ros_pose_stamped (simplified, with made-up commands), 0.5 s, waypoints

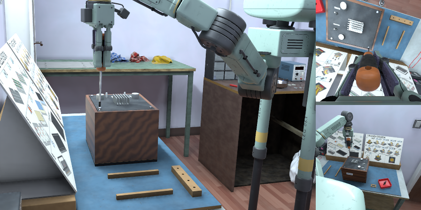R 756 76 311, 0 1 -100, -27 96 1, 29. Base. Camera 869 1120 441, -25 -94 -24, -97 25 4
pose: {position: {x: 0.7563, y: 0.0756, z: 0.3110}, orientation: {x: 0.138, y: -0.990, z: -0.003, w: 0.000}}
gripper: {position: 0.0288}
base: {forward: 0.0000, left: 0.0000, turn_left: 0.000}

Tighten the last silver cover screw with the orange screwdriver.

pose: {position: {x: 0.7563, y: 0.0763, z: 0.3118}, orientation: {x: 0.611, y: -0.792, z: -0.002, w: 0.001}}
gripper: {position: 0.0000}
base: {forward: 0.0000, left: 0.0001, turn_left: 0.000}
